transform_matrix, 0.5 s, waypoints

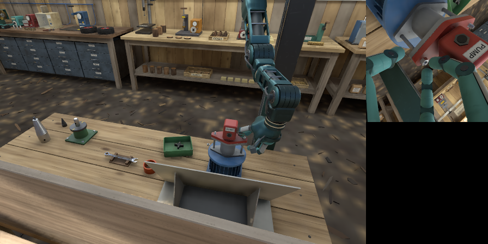R -11 414 213, 49 -50 -72, 50 -51 70, 31, tips 0 -46 153, 11 6 152, -11 6 152. Base. Camera 3 1066 692, 29 -78 -56, -94 -34 -1
matrix: 0.715 0.501 0.488 -0.011 0.699 -0.514 -0.497 0.414 0.002 0.696 -0.718 0.213; gripper: 0.031; thumb: 0.000 -0.046 0.153; index: 0.011 0.006 0.152; middle: -0.011 0.006 0.152
base: 0.000 0.000 0.000

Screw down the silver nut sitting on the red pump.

matrix: 0.462 0.636 0.618 -0.012 0.887 -0.332 -0.321 0.413 0.001 0.696 -0.718 0.213; gripper: 0.033; thumb: 0.000 -0.047 0.153; index: 0.012 0.007 0.153; middle: -0.013 0.007 0.153
